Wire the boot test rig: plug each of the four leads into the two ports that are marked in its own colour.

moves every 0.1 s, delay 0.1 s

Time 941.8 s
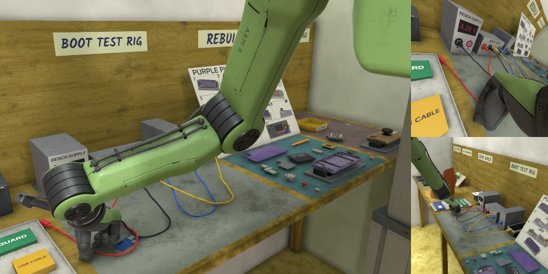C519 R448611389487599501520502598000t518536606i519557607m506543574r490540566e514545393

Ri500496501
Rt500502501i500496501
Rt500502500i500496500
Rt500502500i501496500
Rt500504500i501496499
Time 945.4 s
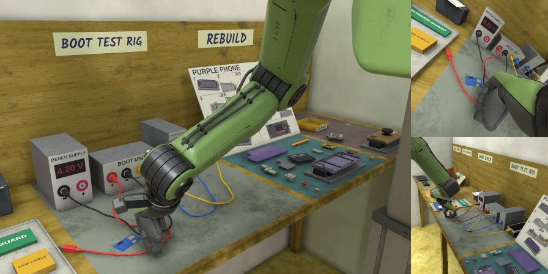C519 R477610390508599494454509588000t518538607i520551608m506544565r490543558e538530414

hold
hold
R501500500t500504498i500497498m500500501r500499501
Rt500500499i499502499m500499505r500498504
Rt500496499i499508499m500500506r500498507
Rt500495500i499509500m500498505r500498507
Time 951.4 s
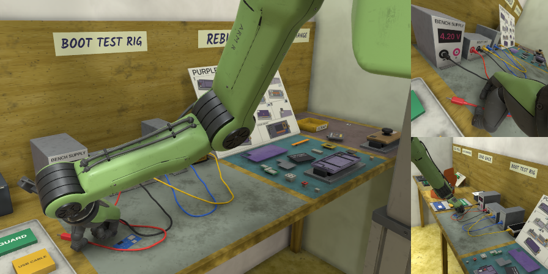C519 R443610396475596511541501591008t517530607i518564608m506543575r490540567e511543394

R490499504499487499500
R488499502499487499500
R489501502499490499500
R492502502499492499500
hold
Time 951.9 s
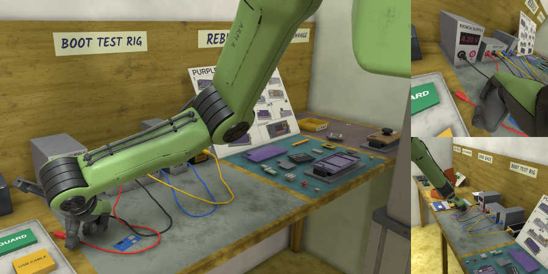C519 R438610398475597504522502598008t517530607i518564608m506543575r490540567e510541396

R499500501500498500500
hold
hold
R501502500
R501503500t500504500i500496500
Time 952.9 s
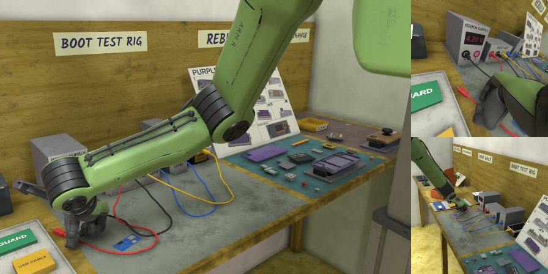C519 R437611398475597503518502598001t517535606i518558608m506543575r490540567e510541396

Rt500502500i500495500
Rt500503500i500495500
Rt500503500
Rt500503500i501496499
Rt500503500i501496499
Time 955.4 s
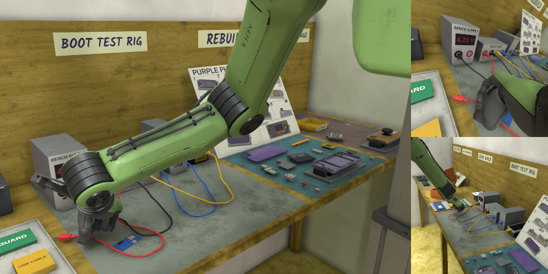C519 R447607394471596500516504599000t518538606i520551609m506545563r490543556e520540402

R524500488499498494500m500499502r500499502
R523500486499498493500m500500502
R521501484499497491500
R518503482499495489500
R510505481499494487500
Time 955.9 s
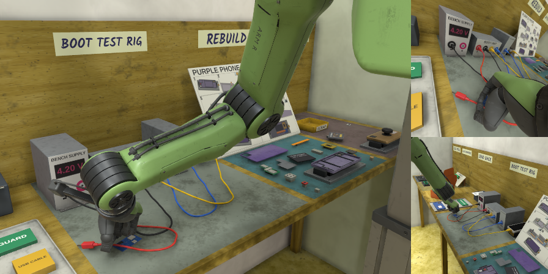C519 R458607388481598498512504599000t517538606i519551608m507544565r490542558e525541401

R503507482498493487500
R495507486499495489500
R491505491499497493500
R492502496500499496500
R497501499
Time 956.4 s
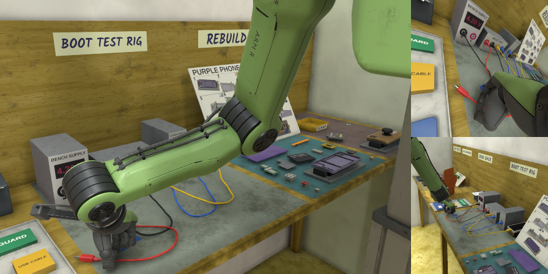C519 R460610381501600496503504600000t517538606i519551608m507544565r490542558e521546393

R500500500500500500500
hold
R500500500
hold
Rr500500501
Rt500501499i500500498m500500502r500499502
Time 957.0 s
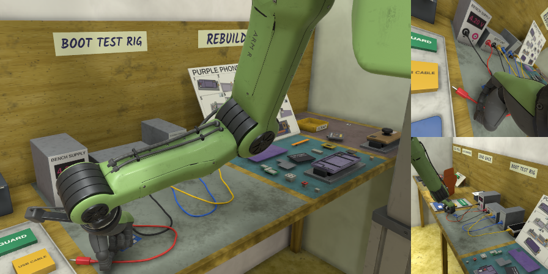C519 R459610380502600496503504600000t517538606i519551608m507544565r490542558e521546392

Rt500496500i499507499r500499505
Rt500493500i499511499m500498505r500498507
Rt500493501i498511501m500498505r500499505
Ri499507501m500499504r500500503
Rm500500502r500500501
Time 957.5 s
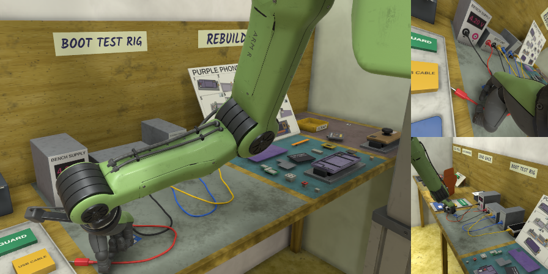C519 R459610380502600496503504600004t517532606i518561607m507543570r490540565e521546392

Rt500499500m500501503
hold
hold
hold
R498498496500497496500
R496496492500495493500
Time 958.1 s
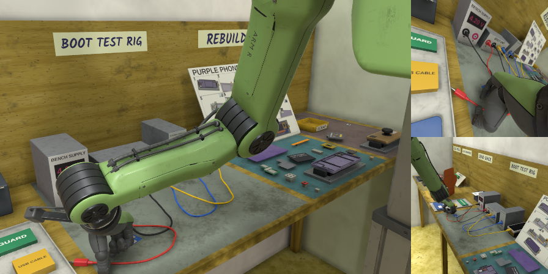C519 R459610380503600496503504600008t517530606i518564608m507543574r490540566e520546392

R491497494499492493500
R486499499499490495500
R486501502500491493500
R489502503501494490500
R493502502501497489500
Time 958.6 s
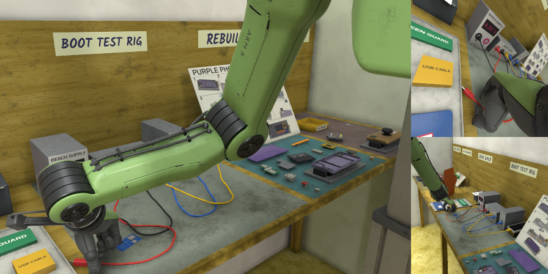C519 R454610379516599497489505599008t517530606i518564608m507543574r490540566e513547388

R496501501501498491500
hold
R500500501500500498500
hold
hold
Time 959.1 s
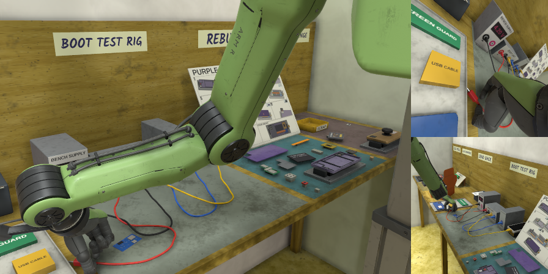C519 R453610379527596499487505599008t517530606i518564608m507543574r490540566e510547385

R497501500500502502500i500499500
R495501501500503504500
R496500502500503507500
R499500503500503510500
R500501505500505512500i500501500
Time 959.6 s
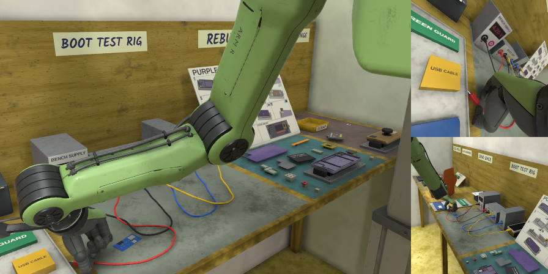C519 R451610380520598498491504599008t517530606i518563608m507543574r490540566e511547387

R501501507500507512500
R500501509501508511500
R499501511502509510500
R498501512502510509500
R497500512502511509500
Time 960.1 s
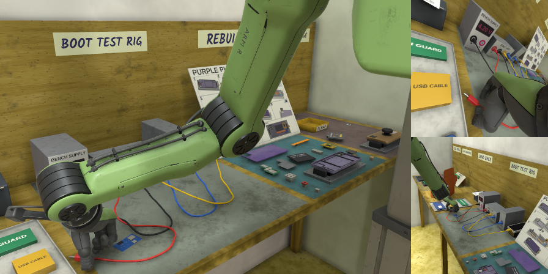C519 R450611384501600498502502600008t517530606i518564608m507543574r490540566e514545391

R495499511502510509500
R492499511502510509500
R492499513502510509500
R492500515502511509500
R493501517503511508500
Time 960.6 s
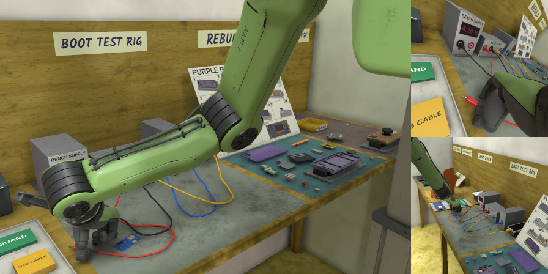C519 R446610391484599503522501598008t517530606i518564608m507543574r490540566e513544394

R492500518503511508500
R491500518503510508500
R491500517502510507500
R492500514502508506500
R494500510501506504500
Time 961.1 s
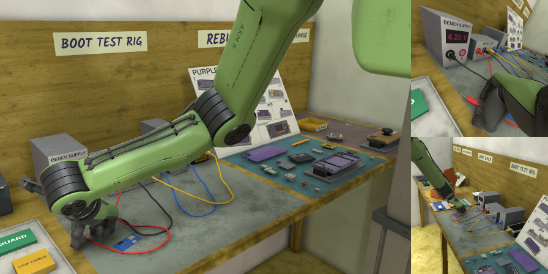C519 R442611399472596510539501592008t517530606i518564608m507543574r490540566e511542395

R497500506501503502500
hold
hold
hold
R500500499500505501500
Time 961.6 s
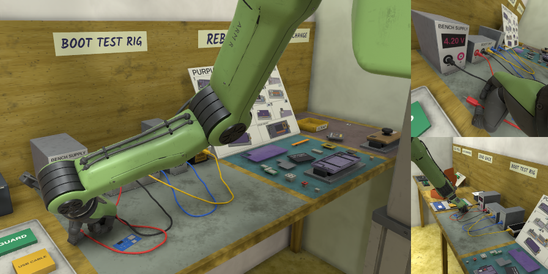C519 R440611402469594513543502590008t517530606i518564608m507543574r490540566e509542395

R501500497501509501500
R501501496501510501500
R501502497500508501500
hold
R500501499500502500500
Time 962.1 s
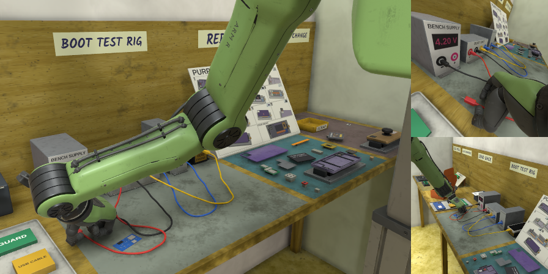C519 R440611401470594518555502583007t517531606i518563607m507543574r490540566e507543392

R500501500
R500501500500500500500t500505500i500496500
hold
hold
Ri501496500
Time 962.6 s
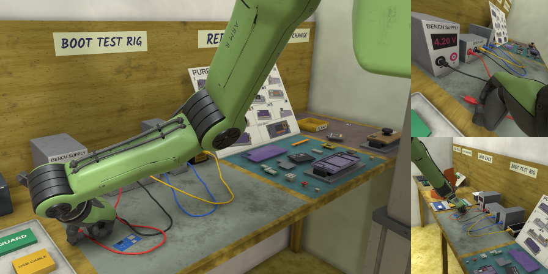C519 R440611401470594518556502583002t518535606i518560607m507543574r490540566e506543391

Ri501496501
hold
Rt500502500i500496500
Rt500503500i500495500
hold
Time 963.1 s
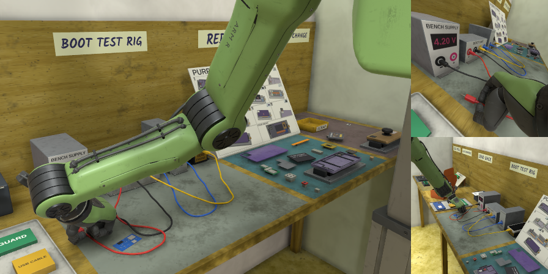C519 R440611401470594518556502583000t518537606i519554607m507543574r490540566e506543391

Rt500503500i501496500
Rt500504500i500501500
Rt500500499i500499500
Rt500502498i500497498m500500499r500500499
Rt500503498i501495498m500500497r500500497
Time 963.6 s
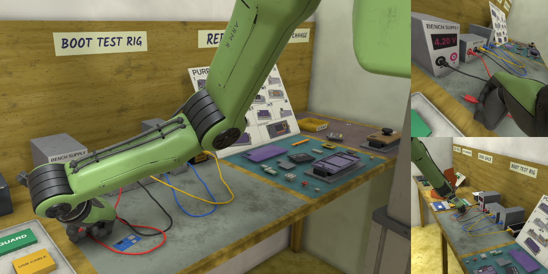C519 R440611401470594518556502583000t518538606i519554608m507543574r490540566e506543391

hold
R500501500m500500497r500500497
Rm500500497r500500497
Rm500500497
Rm500500497r500501498
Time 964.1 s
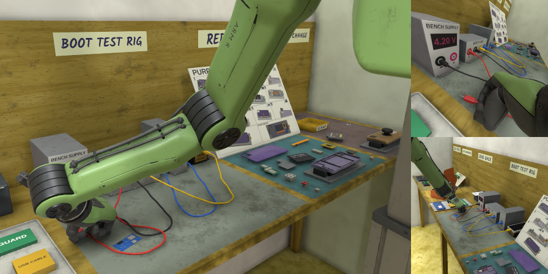C519 R440611401470594518556502583000t518538606i520553608m507544569r490540561e506543391

hold
R500500500
R499495500501500500500
R498485499502500499500
R494476495i500496498m500501499r500501499
R489472491501499499500t500503499i500497499
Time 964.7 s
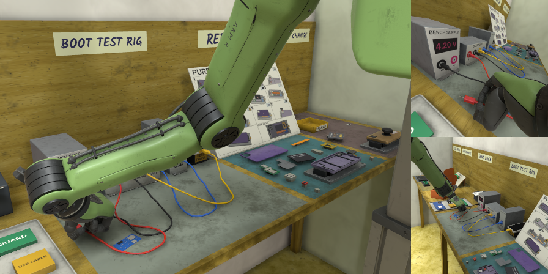C519 R440607401471593520556500583000t518538606i520553608m507544567r490541560e506543392

R484472488500498500500
R480474486499497501500
R480479487498497501500
R482484489498498501500
R488490492498499501500
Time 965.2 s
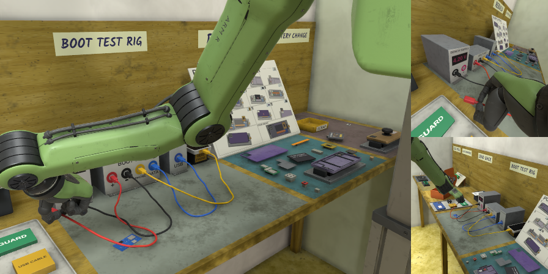C519 R431594394469594518552501585000t518537607i519553608m507545566r490542559e500541391

R495495496499499501500
hold
hold
hold
B500500495
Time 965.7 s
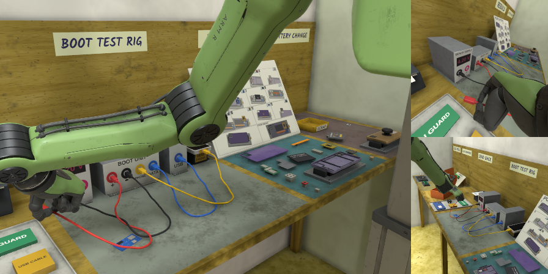C519 R429592393468593516551503586000t518537607i519553608m507545566r490542559e498540390

B500500482
B500500462
R501500502 B500500446
B500500439
B500500442
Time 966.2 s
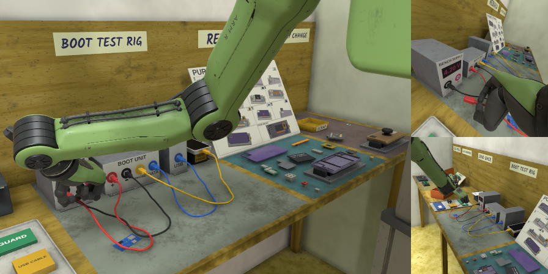C519 R439593412471593521563503578000t518537607i519553608m507545566r490542559e508540399

B500500453
B500500471
hold
R499499498
hold
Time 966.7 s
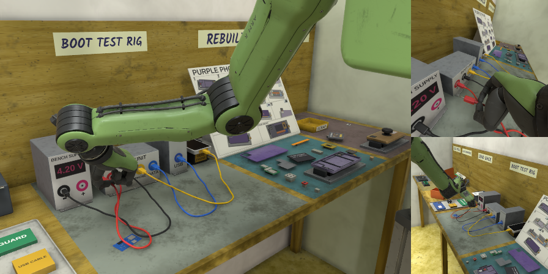C519 R448593424473593523570503571000t518537607i519553608m507545566r490542559e515540404

R500500500
hold
hold
hold
R491503500499503502500
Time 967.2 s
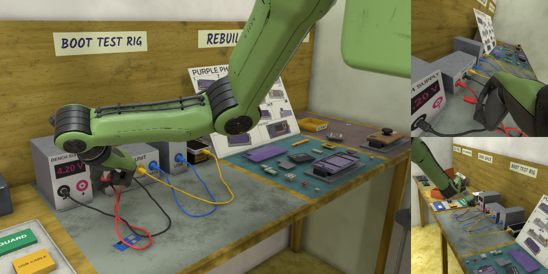C519 R448593423473593523570503572000t518537607i519553608m507545566r490542559e515540404

R483506502498506505500
R477511503498507506500
R478514504497506506500
R482515504497504504500t500504498i500496498
R489513504498501503500
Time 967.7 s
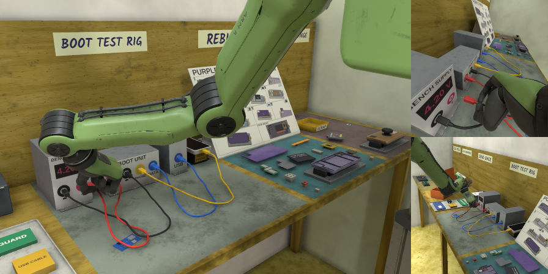C519 R438598425467592522576512564000t518537607i519552608m507545566r490542559e506540399

R494507503t500505498m500500499r500500499
Rt500503498i501497498
hold
Rm500500501r500500501
hold
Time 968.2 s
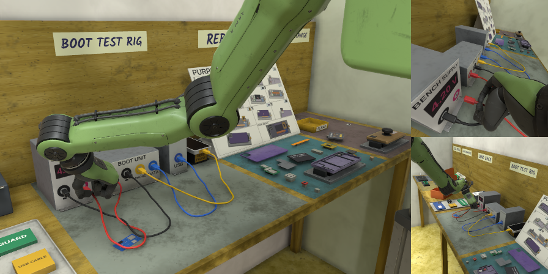C519 R436600426466592521576514564000t518537606i519552608m507544566r490542558e505539398

R500500500
R499500501500502499500
R498500501499504498500
hold
R500501501
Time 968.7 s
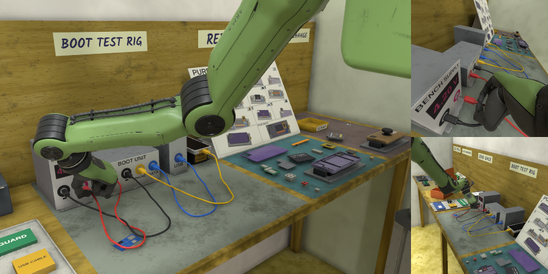C519 R436600426468592521578513561000t518537606i519552608m507545567r490542559e503539397

R500500502
R500500502
R499499501
hold
hold
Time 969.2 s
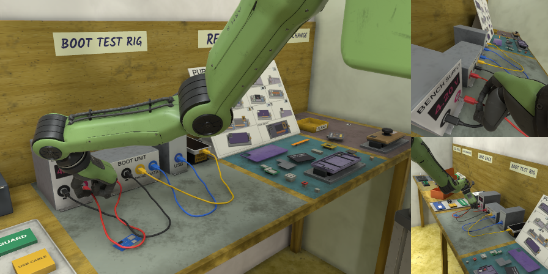C519 R435600427468592521578513561000t518537606i519552608m507545567r490542559e502539397

hold
hold
hold
R501500500
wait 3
R499500501
hold
R499500502
R499500502
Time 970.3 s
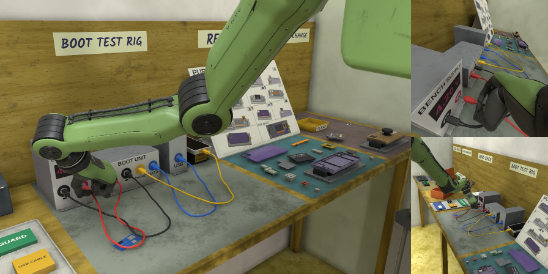C519 R435601427468592522578513561000t518537606i519552608m507545567r490542559e502538397

R498500502
R498500502
hold
R499499501
Rt500504498i500496498
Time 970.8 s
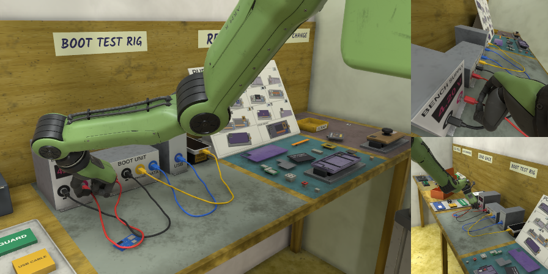C519 R435601428468592521578513561000t518537606i519552608m507545567r490542559e501538397

hold
Rt500505498
R498500502
R496501504
R493500505
R492499506499500501500m500499501r500499501
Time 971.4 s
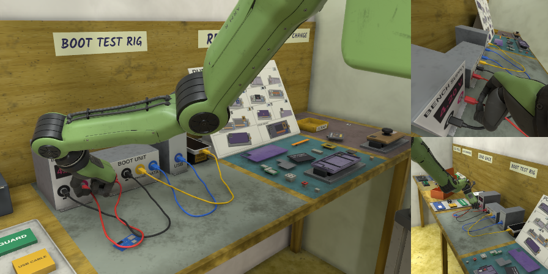C519 R434601428468592521578513561000t517538606i519552608m507545567r490542559e501538397

R491499508
R491499508
R489498509499500501500i501495497
R488498510
R488499510t503505498i502493496m500501499r500501499
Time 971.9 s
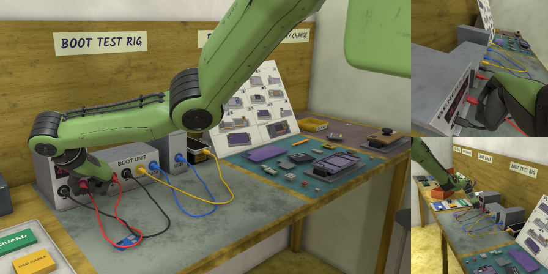C519 R432600430468593520578514561000t516538606i519554609m507544568r490541560e498536396

R489501507499499502500
R490500508t502506497i502490495m500501498r500501498
R490499510500499501500
R490499511t501507497i501489495m500500497r500501498
hold
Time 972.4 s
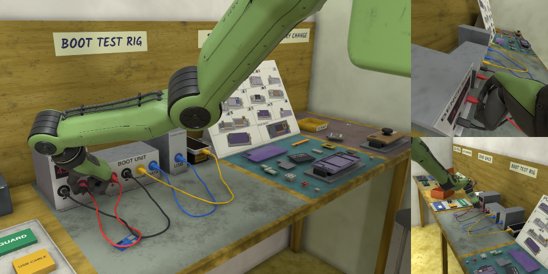C519 R432600430468592520578514561000t517539605i520555608m507545566r490542558e497536396

hold
R491499509t502509495i502487493r500500499
R492500507
R494500505t502510495i502486493r500500499
R496501503
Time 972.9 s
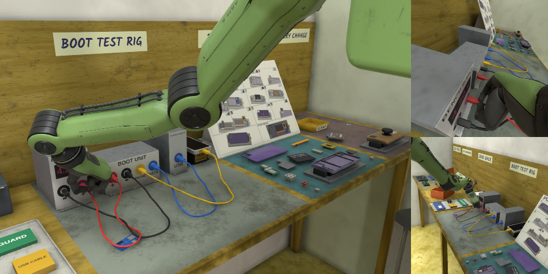C519 R431600430467592521578514561000t516540605i519555608m507545564r490543557e497536397

R496501503500500500500t502507496i502490494m500500502r500499502
Rt501501499i500497498m499500506r500499505
Rt501498500i500502499r500497507
Rt501497501i500503500m500500504r500498507
Rt501497501i500503500m500500502r500499505
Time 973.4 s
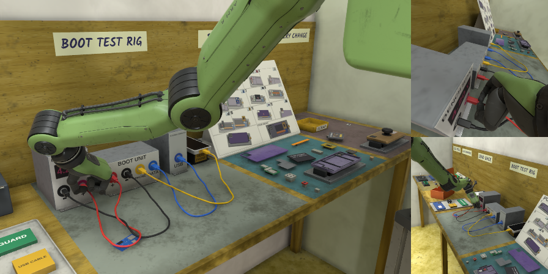C519 R431600430467592521578514561000t517539605i519556608m506544569r490541562e497536397

R497500503t501494501i499506500m500500502
R499500501i499506500m500500502
R502501500t500497500m500500502
Rm500500502
Ri500499500m500500502
